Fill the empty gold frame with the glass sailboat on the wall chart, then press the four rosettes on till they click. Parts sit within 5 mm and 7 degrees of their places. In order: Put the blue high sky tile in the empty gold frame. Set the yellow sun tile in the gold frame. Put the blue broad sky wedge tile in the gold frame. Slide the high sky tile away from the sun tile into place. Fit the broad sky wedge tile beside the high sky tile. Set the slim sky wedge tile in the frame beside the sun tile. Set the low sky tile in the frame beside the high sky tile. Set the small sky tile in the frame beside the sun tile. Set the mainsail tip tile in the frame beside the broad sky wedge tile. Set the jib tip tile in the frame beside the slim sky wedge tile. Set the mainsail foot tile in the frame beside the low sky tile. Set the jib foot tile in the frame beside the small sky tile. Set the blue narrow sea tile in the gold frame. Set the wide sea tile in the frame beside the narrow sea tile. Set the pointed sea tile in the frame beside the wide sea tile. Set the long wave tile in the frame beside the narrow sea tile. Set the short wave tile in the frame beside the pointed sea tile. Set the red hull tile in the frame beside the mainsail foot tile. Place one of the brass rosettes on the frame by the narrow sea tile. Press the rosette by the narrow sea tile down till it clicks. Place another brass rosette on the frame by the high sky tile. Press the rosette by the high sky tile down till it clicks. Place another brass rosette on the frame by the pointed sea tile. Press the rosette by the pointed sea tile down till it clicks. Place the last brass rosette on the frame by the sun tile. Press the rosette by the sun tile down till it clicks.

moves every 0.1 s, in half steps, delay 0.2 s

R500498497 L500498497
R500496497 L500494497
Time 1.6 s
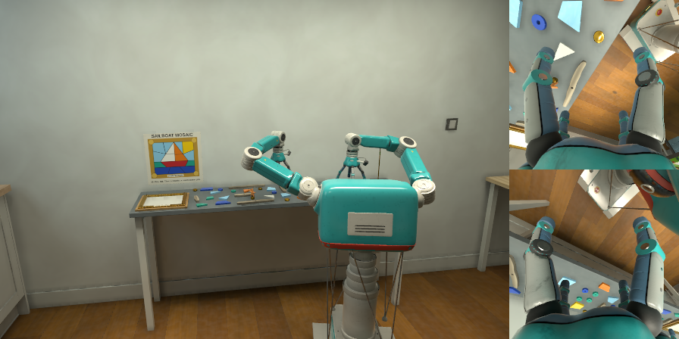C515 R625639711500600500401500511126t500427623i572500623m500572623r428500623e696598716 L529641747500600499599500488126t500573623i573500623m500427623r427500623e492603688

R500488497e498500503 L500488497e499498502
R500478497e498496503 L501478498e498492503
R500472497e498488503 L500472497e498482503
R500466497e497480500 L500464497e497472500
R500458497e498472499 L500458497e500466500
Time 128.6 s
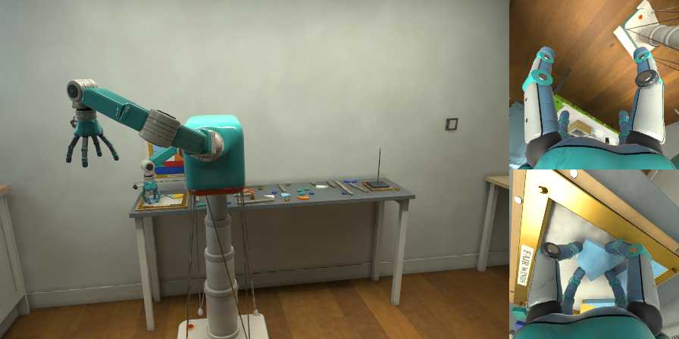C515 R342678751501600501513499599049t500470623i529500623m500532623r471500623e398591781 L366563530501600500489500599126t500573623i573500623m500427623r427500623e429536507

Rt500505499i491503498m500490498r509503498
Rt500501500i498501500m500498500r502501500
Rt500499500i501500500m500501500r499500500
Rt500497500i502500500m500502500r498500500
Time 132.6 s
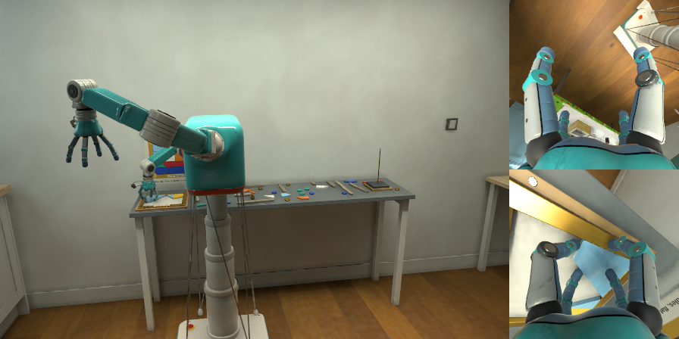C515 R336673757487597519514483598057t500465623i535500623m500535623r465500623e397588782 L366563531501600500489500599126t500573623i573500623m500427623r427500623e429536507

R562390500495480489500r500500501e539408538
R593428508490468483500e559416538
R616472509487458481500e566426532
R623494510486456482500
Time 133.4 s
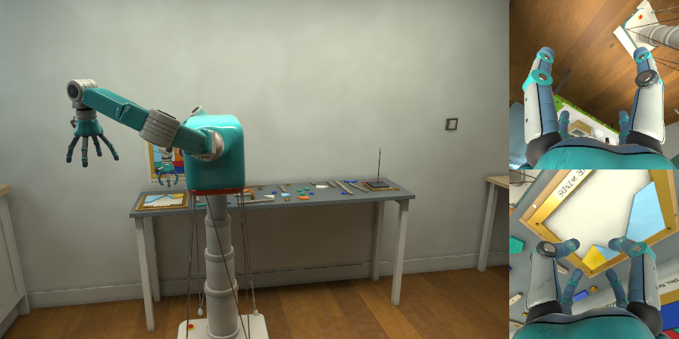C515 R370653758499600503471496596058t500464623i535500623m500536623r465500624e415559793 L366563530501600500489500599126t500573623i573500623m500427623r427500623e429536507

R509498501498498499500
hold
R500498500
hold
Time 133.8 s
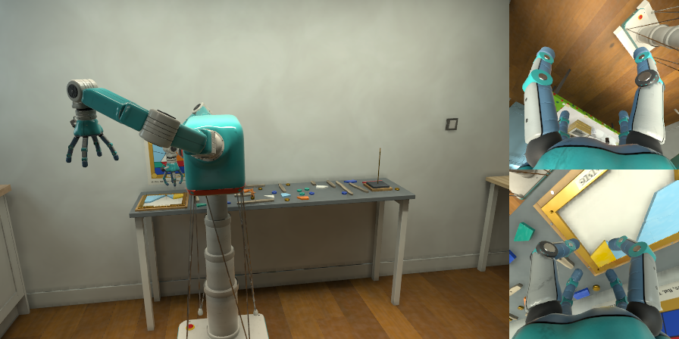C515 R375653758501600501465500594058t500464623i535500623m500536623r465500624e419554793 L366563531501600500489500599126t500573623i573500623m500427623r427500623e429536507

B497500500
B491500500
B484500501
B478500500
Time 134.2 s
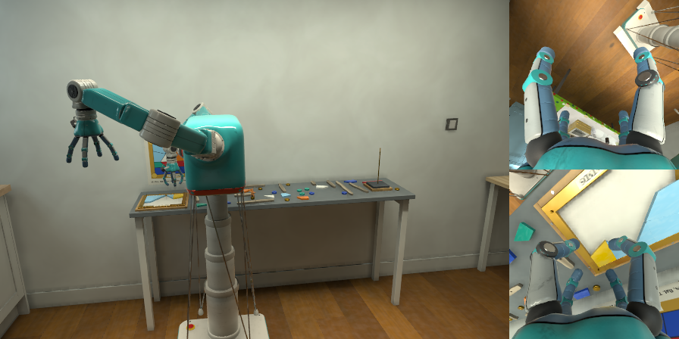C515 R375653758501600501465500594058t500464623i535500623m500536623r465500624e419554793 L367564531501600500489500599126t500573623i573500623m500427623r427500623e429536507

B472501497
B466501496
B459501496
B454501496
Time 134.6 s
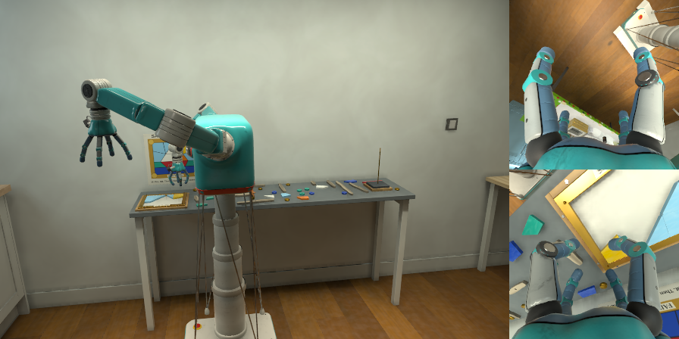C515 R387653759501600501464500593058t500464623i535500623m500536623r465500624e431554794 L381564531501600500488500599126t500573623i573500623m500427623r427500623e444536508

B449501497
B444502497
B439502497
B437502499
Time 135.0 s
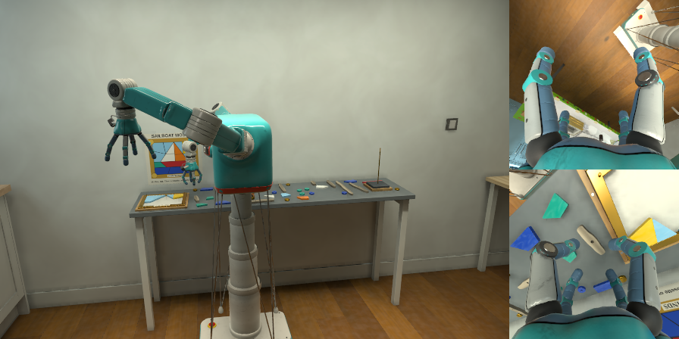C515 R409653762501600501464500593058t500464623i535500623m500536623r465500624e453554797 L402564534501600500488500599126t500573623i573500623m500427623r427500623e465536511

B433501500
B430501501
B428501501
B427501502
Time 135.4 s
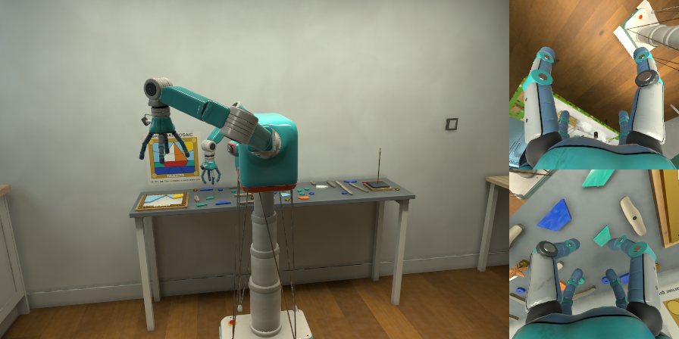C515 R437653765501600501464500593058t500464623i535500623m500536623r465500624e481554800 L430564538501600500488500599126t500573623i573500623m500427623r427500623e493536514

B426501502
B426501503
B426501503
B428501504
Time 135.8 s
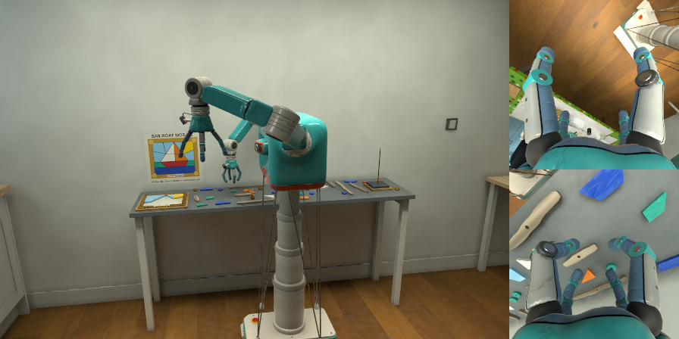C515 R469653769501600501464500593058t500464623i535500623m500536623r465500624e513554804 L462563541501600500488500599126t500573623i573500623m500427623r427500623e524536518

B428500504
B431500505
B434500505
B438500504
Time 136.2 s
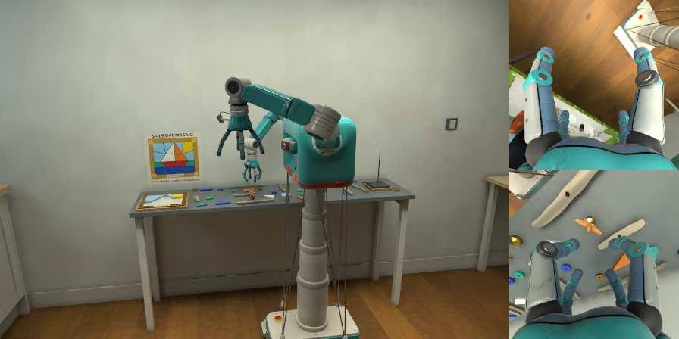C515 R495653772501600501464500593058t500464623i535500623m500536623r465500624e535554807 L489563544501600500488500599126t500573623i573500623m500427623r427500623e548536521

B443500504
B447500504
B451500504
B456500503
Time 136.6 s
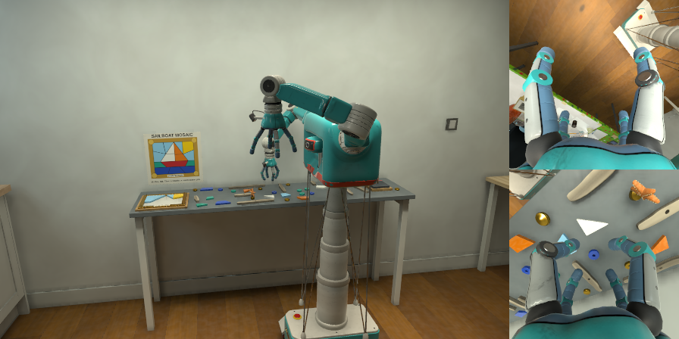C515 R523653775501600501464500593058t500464623i535500623m500536623r465500624e567554810 L518563548501600500488500599126t500573623i573500623m500427623r427500623e581536524

B461500503
B468500503
B475500503
B481500503
